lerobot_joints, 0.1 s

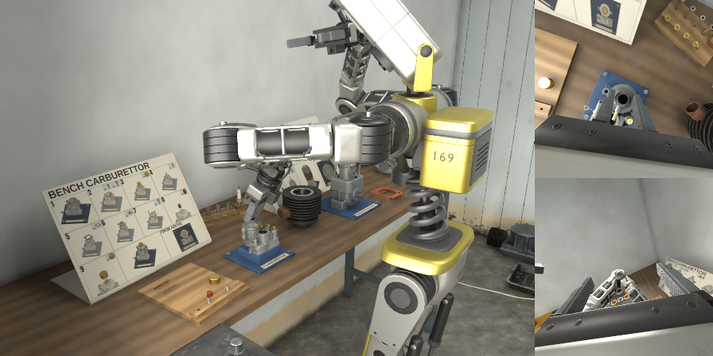R joints 82 10 -30 127 -112 72 44, 294 82 1421, 27 96 -7, 95 -27 -15, 110. L joints 90 43 -112 123 -129 73 96, 427 154 942, 43 5 -90, 11 -99 0, 30. Torso joints 480. Base. Camera -371 1106 1482, 58 -75 -33, -79 -61 -2
{"right_j1.pos": 82.4, "right_j2.pos": 10.2, "right_j3.pos": -30.2, "right_j4.pos": 127.2, "right_j5.pos": -112.3, "right_j6.pos": 71.7, "right_j7.pos": 44.0, "right_grip.pos": 100, "left_j1.pos": 89.7, "left_j2.pos": 42.7, "left_j3.pos": -111.9, "left_j4.pos": 122.6, "left_j5.pos": -129.2, "left_j6.pos": 72.8, "left_j7.pos": 96.2, "left_grip.pos": 28, "t1.pos": 480.4, "forward.pos": 0.0, "left.pos": 0.0, "turn_left.pos": 0.0}

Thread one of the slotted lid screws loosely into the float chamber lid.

{"right_j1.pos": 82.5, "right_j2.pos": 10.2, "right_j3.pos": -30.2, "right_j4.pos": 127.3, "right_j5.pos": -112.3, "right_j6.pos": 71.8, "right_j7.pos": 44.0, "right_grip.pos": 100, "left_j1.pos": 90.7, "left_j2.pos": 43.5, "left_j3.pos": -111.2, "left_j4.pos": 123.3, "left_j5.pos": -127.6, "left_j6.pos": 73.3, "left_j7.pos": 95.4, "left_grip.pos": 32, "t1.pos": 480.4, "forward.pos": 0.1, "left.pos": -0.1, "turn_left.pos": 0.0}
